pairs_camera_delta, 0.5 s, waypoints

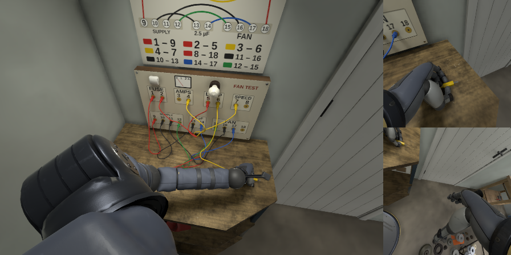R 361 414 390, -7 79 62, 68 -42 60, 96, tips 15 -12 123, 21 106 124, 4 106 125, -13 107 122, -28 104 102. L 282 242 786, 46 69 56, -23 70 -68, 2, tips 18 -34 106, 19 -59 108, 6 -43 73, -10 -40 66, -21 -39 59. Base. Head 49 46. Camera 728, 0 -70 -72

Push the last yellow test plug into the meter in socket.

R: position x=+0 y=+0 z=+0 thumb thumb_x=+0 thumb_y=+0 thumb_z=+0 ring ring_x=+0 ring_y=+0 ring_z=+0 | L: position x=+0 y=-15 z=-16 rotation rx=+0.0 ry=-0.2 rz=-0.2 grip=-2 thumb thumb_x=+0 thumb_y=-4 thumb_z=-2 index index_x=+0 index_y=+4 index_z=-1 middle middle_x=+0 middle_y=+0 middle_z=-5 ring ring_x=+0 ring_y=+0 ring_z=-5 little little_x=+1 little_y=-1 little_z=-5 | head pan=-0.1 tilt=+0.0
